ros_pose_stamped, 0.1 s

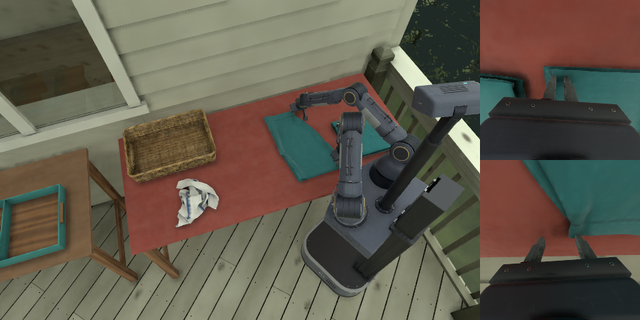R 721 -225 835, 43 -26 -87, 43 90 -6, 61. L 299 -111 821, 0 0 -100, 44 90 0, 14. Base. Camera -101 844 2403, 43 -31 -85, -67 -74 -7
right_pose: {position: {x: 0.7206, y: -0.2252, z: 0.8349}, orientation: {x: 0.208, y: 0.943, z: -0.084, w: 0.246}}
right_gripper: {position: 0.0605}
left_pose: {position: {x: 0.2986, y: -0.1107, z: 0.8205}, orientation: {x: 0.227, y: 0.974, z: -0.002, w: 0.002}}
left_gripper: {position: 0.0142}
base: {forward: 0.0000, left: 0.0000, turn_left: 0.000}

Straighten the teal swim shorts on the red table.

right_pose: {position: {x: 0.7177, y: -0.2276, z: 0.8508}, orientation: {x: 0.188, y: 0.948, z: -0.078, w: 0.247}}
left_pose: {position: {x: 0.3015, y: -0.1086, z: 0.8399}, orientation: {x: 0.248, y: 0.969, z: -0.002, w: 0.001}}
left_gripper: {position: 0.0542}
base: {forward: -0.0001, left: -0.0002, turn_left: 0.000}
